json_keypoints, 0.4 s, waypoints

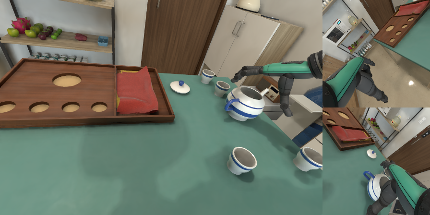R 424 -490 114, 1 0 -100, 99 15 1, 96, tips 15 -36 106, 21 130 107, 4 130 108, -12 131 104, -31 125 83. L 510 391 153, 1 0 -100, -86 50 -1, 69, tips 15 11 123, 15 -103 124, 6 -44 75, -10 -40 66, -21 -39 59. Base. Head -29 20. Camera 256 -44 324, 62 -45 -64, -44 -88 19
{"right": {"points": [423.1, -490.4, 233.8, 366.6, -499.2, 113.5, 481.2, -481.4, 114.2], "thumb": [15.5, -36.3, 106.1], "index": [21.3, 130.0, 107.0], "middle": [4.3, 130.1, 108.1], "ring": [-12.4, 131.2, 104.0], "little": [-30.8, 124.7, 82.8]}, "left": {"points": [509.2, 391.2, 272.6, 471.6, 413.0, 152.2, 548.7, 368.1, 153.0], "thumb": [14.8, 10.7, 123.5], "index": [15.0, -103.5, 124.1], "middle": [6.1, -43.5, 74.6], "ring": [-9.7, -39.9, 65.8], "little": [-21.5, -38.8, 59.1]}, "base": [0.0, 0.0, 0.000], "head": [-0.499, 0.352]}

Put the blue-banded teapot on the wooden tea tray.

{"right": {"points": [461.6, -547.8, 232.6, 406.4, -563.3, 112.3, 518.5, -533.5, 112.9], "thumb": [15.4, -36.4, 106.0], "index": [21.3, 130.2, 106.7], "middle": [4.3, 130.3, 108.0], "ring": [-12.3, 131.3, 103.9], "little": [-30.0, 125.0, 83.0]}, "left": {"points": [509.2, 391.1, 272.6, 471.6, 413.0, 152.2, 548.8, 368.0, 153.0], "thumb": [14.9, 10.7, 123.6], "index": [14.9, -103.7, 124.4], "middle": [5.7, -43.6, 74.8], "ring": [-9.8, -39.8, 65.8], "little": [-21.4, -39.4, 58.9]}, "head": [-0.497, 0.352]}
